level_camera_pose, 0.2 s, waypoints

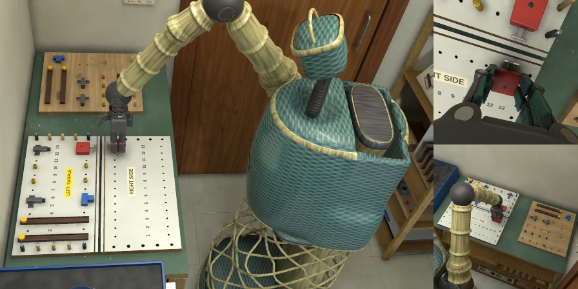R -158 1413 1309, -1 100 0, -14 0 99, 47. Base. Camera 1472, 10 72 69, 99 -14 0
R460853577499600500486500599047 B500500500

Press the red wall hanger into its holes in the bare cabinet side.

R460854577499600500486500599037
